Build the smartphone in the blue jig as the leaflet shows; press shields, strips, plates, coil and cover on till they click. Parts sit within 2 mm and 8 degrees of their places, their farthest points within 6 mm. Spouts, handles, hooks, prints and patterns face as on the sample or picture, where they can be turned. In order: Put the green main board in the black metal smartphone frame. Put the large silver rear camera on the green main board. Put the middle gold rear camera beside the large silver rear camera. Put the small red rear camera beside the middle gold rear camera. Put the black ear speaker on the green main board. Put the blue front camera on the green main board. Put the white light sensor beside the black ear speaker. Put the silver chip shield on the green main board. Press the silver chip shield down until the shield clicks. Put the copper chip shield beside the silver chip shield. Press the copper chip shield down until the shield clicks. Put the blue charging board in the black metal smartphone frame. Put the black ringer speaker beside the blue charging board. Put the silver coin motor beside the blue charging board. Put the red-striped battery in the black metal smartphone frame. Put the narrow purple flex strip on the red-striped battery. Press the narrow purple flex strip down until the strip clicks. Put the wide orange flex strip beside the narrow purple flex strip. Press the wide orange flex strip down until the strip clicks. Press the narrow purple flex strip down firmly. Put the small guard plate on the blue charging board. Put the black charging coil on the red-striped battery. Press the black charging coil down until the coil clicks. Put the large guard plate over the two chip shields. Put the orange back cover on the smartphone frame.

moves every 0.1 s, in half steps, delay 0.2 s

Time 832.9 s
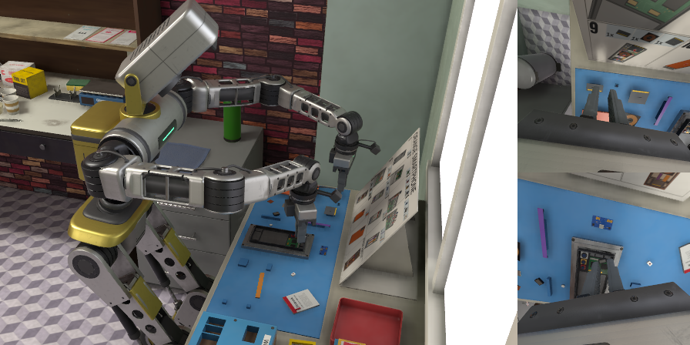C532 R532738553500600500511500401014e485666501 L568737614500600500467500406017e513678661

R499514502500528500500
R500512500
R500506500
hold
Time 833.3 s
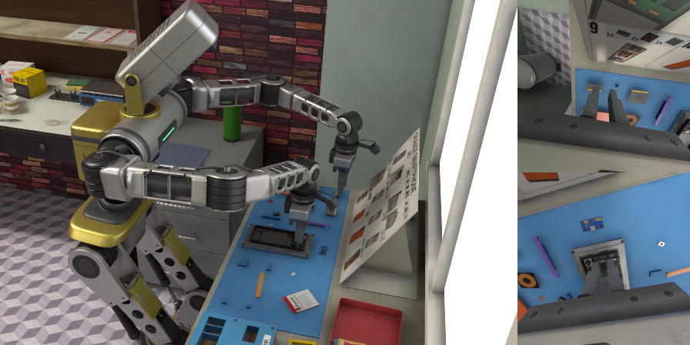C532 R532741555500600500475500403014e486667503 L568737614500600500467500406017e513678661

hold
R500508500
R500514500
R500512500
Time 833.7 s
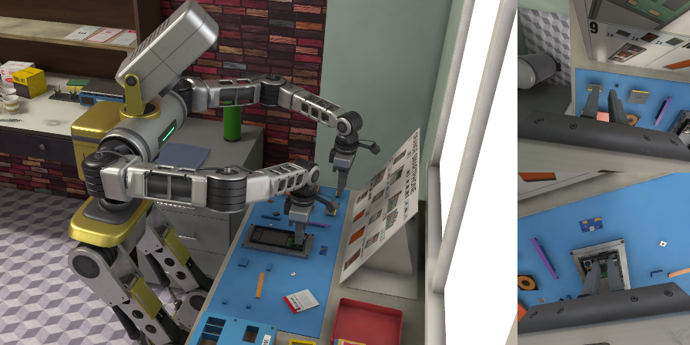C532 R532742555500600500475500403014e486668503 L568737614500600500467500406017e513678661

hold
hold
R501500498
R502500497
R502500497
